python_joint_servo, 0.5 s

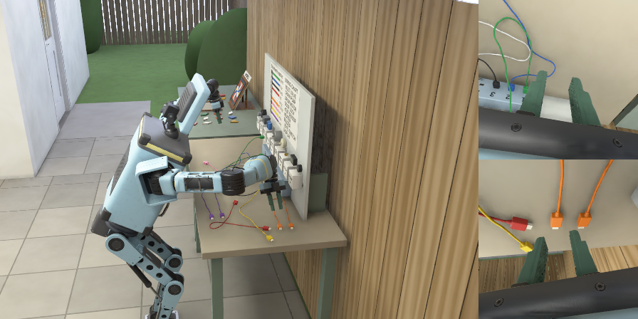R joints 131 33 -104 91 -103 102 -50, 583 -269 83, 13 -48 -87, 97 26 0, 30. L joints 154 83 -88 108 -80 112 -153, 404 480 255, 20 0 -98, 0 100 0, 30. Torso joints 375. Base. Camera 134 -2100 1160, 14 90 -41, 99 -15 0
right.servo_j([2.283, 0.568, -1.808, 1.581, -1.798, 1.787, -0.866])
right.gripper.move(0.030)
left.servo_j([2.680, 1.452, -1.535, 1.880, -1.391, 1.962, -2.676])
left.gripper.move(0.030)
torso.move(0.375)
base.move(0.000, 0.000, 0.000)

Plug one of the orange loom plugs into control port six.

right.servo_j([2.276, 0.584, -1.818, 1.562, -1.788, 1.795, -0.826])
